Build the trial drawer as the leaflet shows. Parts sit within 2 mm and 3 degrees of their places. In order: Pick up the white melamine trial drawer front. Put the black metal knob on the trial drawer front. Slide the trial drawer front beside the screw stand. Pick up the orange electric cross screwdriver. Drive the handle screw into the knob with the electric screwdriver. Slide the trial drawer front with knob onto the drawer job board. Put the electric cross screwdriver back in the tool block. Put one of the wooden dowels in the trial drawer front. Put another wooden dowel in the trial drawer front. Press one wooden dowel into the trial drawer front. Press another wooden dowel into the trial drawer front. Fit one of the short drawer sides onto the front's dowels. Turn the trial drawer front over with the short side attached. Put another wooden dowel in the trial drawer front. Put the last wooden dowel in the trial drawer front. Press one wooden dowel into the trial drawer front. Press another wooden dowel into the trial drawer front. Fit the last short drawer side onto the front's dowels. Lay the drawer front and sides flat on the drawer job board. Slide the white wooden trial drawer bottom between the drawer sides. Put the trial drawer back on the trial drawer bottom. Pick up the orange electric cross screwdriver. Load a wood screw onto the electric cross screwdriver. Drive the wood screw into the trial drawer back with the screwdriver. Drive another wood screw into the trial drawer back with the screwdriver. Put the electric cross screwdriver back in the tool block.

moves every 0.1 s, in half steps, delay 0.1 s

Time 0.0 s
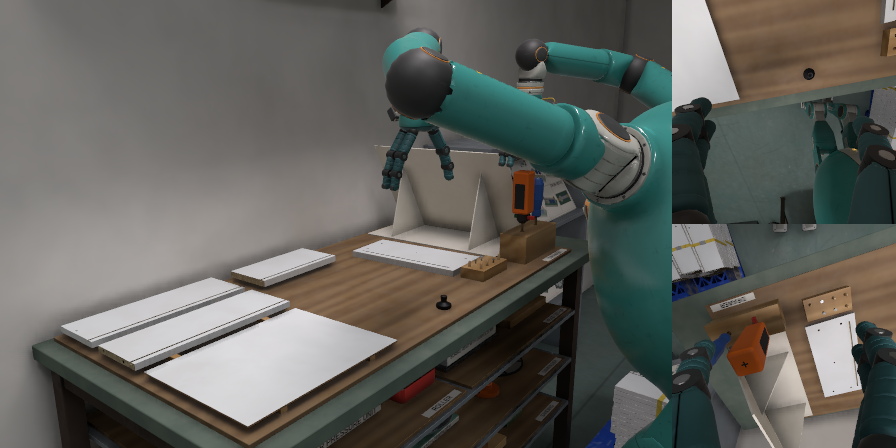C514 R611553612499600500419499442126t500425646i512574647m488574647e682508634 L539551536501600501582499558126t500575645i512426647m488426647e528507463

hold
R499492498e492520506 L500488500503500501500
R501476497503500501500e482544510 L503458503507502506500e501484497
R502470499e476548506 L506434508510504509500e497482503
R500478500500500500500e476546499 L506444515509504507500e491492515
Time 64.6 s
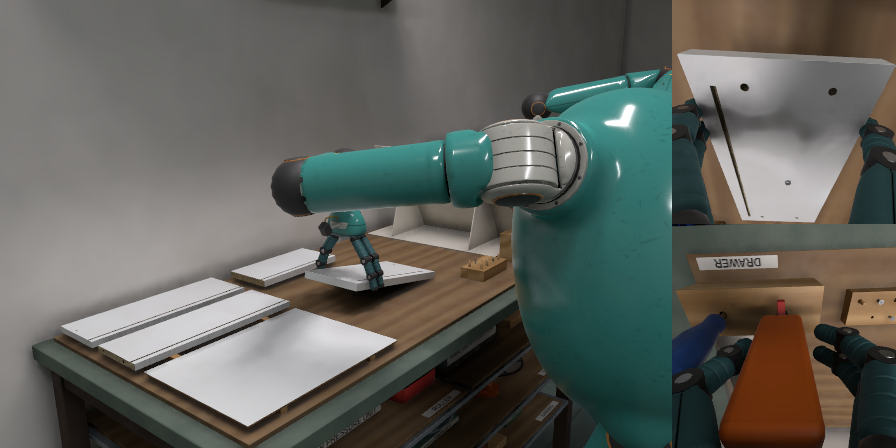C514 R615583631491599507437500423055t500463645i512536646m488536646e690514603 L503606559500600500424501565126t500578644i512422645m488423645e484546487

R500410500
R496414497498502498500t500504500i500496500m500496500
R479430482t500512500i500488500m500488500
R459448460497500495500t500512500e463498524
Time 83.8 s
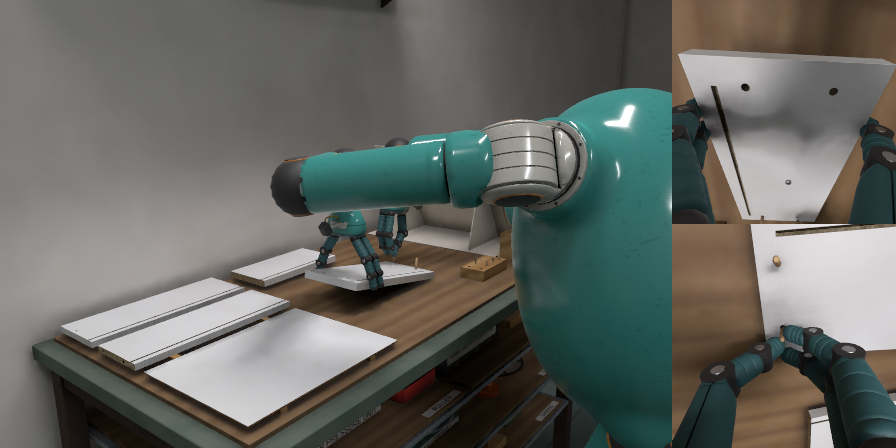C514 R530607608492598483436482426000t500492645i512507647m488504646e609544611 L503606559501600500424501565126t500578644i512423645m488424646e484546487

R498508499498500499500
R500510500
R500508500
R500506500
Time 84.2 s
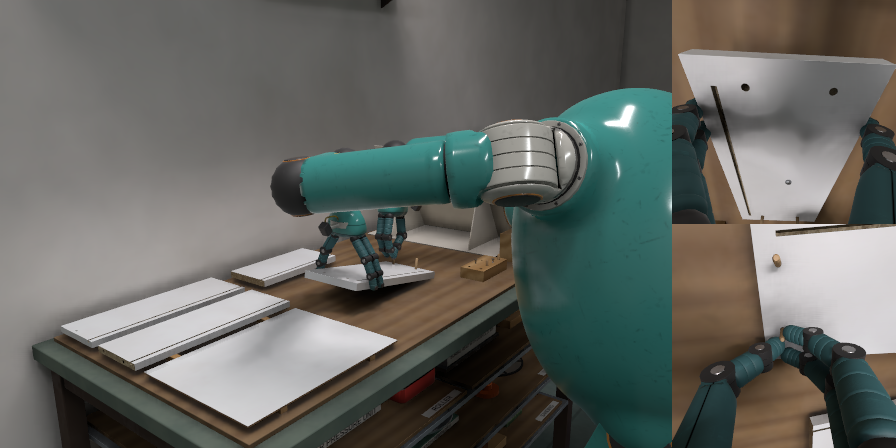C514 R530608608494598481436482426000t500492645i512507647m488504646e608545610 L503606559501600500424501565126t500578644i512423645m488424646e484546487

Ri500496499
Rt500501500i500499500
Rt500499500i500501500m500501500 Lt500486505m500511504
Rt500497500i500502500m500503500
Rt500496500i500503500m500504500
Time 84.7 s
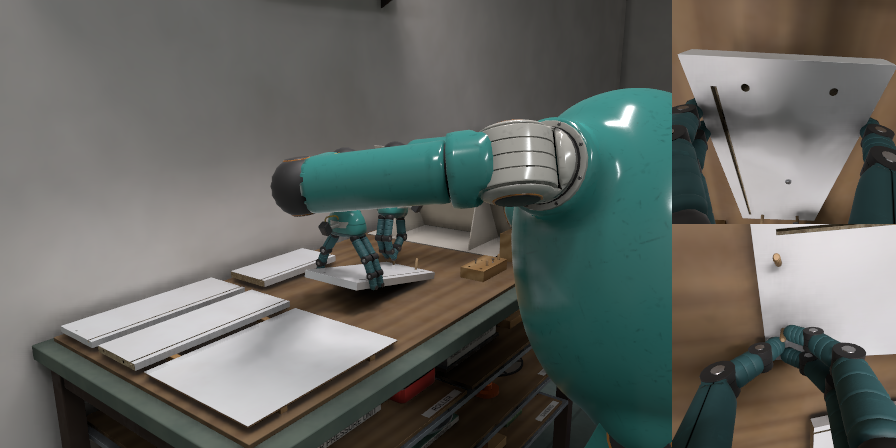C514 R530609608494598481436482426000t500492645i512508647m488504646e608546610 L503606559501600500424501565126t500578644i512423645m488424646e484546487

Rt500495500i500504500m500505500
Rt500494500i500506499m500509500
hold
hold
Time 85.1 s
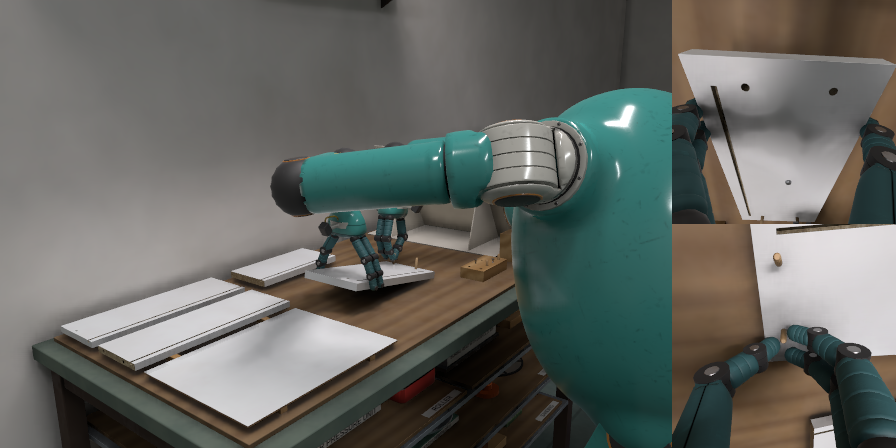C514 R530609608494598482436482426006t500487645i512512647m488509646e608546610 L503606559501600500424501565126t500578644i512423645m488424646e484546487

hold
R499496502
R500482503
R503468503
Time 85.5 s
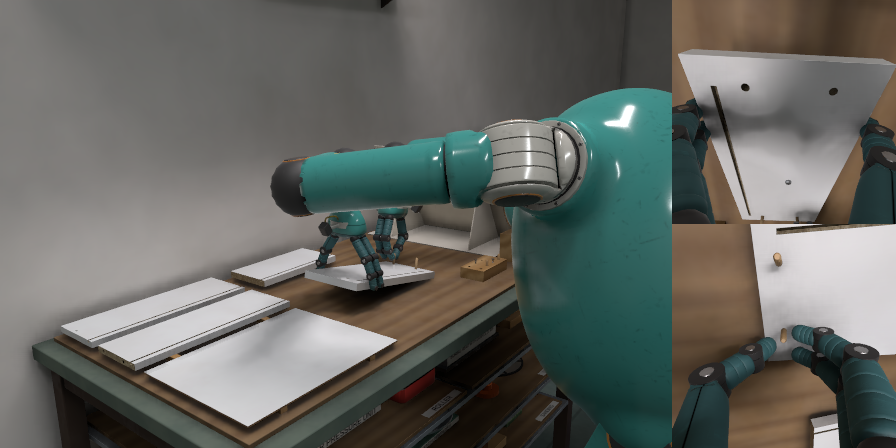C514 R530609608494598482436482426014t500484645i512515646m488514646e608546610 L503606559501600500424501565126t500578644i512423645m488424646e484546487

R506462505
R506464505
R502478504
hold
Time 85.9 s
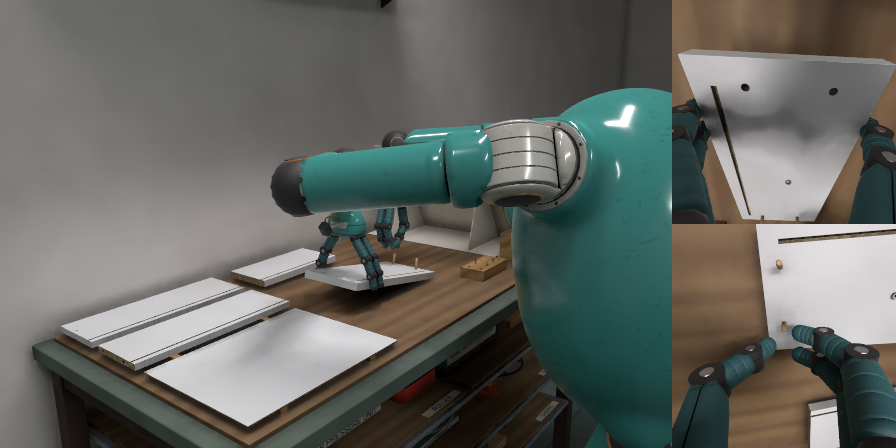C514 R531601609493598482436482426014t500484645i512515646m488515646e609542611 L503606559500600500424501565126t500578644i512423645m488424646e484546487

hold
hold
hold
hold
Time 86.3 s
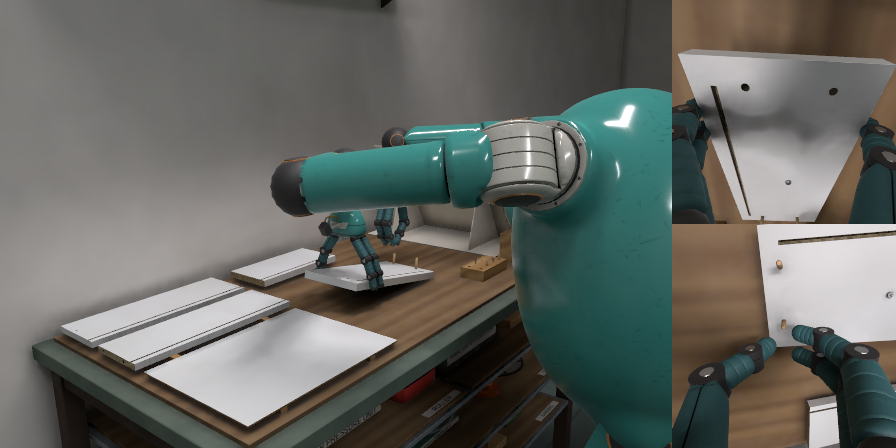C514 R531600609494598482436482426014t500484645i512515646m488515646e609542611 L503606559501600500424501565126t500578644i512423645m488424646e484546487

hold
R513506519506502505500e525494514
R524512534509502511500e546496521
R520510525506502508500
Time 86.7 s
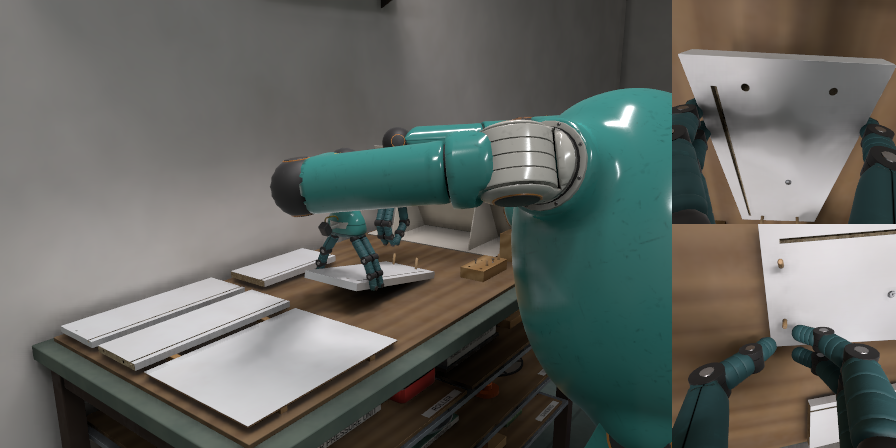C514 R532601611492598484436482426014t500484645i512515646m488515646e611541612 L503606559501600500424501565126t500578644i512423645m488424646e484546487

hold
hold
hold
hold
